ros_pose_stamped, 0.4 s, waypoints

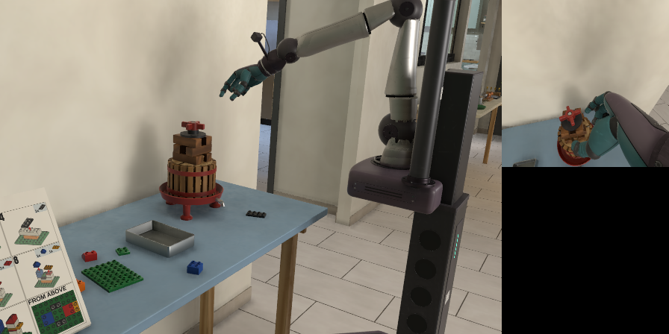R 548 211 396, 30 57 -76, 89 -46 0, 39, tips 15 10 124, 15 85 125, 6 43 74, -10 40 66, -21 39 60. Base. Camera -402 1540 620, 52 -81 -27, -83 -55 5
pose: {position: {x: 0.5480, y: 0.2114, z: 0.3960}, orientation: {x: -0.803, y: -0.487, z: -0.294, w: 0.179}}
gripper: {position: 0.0395}
thumb: {thumb_x: 0.0155, thumb_y: 0.0095, thumb_z: 0.1244}
index: {index_x: 0.0147, index_y: 0.0846, index_z: 0.1252}
middle: {middle_x: 0.0062, middle_y: 0.0434, middle_z: 0.0743}
ring: {ring_x: -0.0098, ring_y: 0.0404, ring_z: 0.0658}
little: {little_x: -0.0214, little_y: 0.0390, little_z: 0.0597}
base: {forward: 0.0000, left: 0.0000, turn_left: 0.000}

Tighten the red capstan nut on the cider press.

finished: true
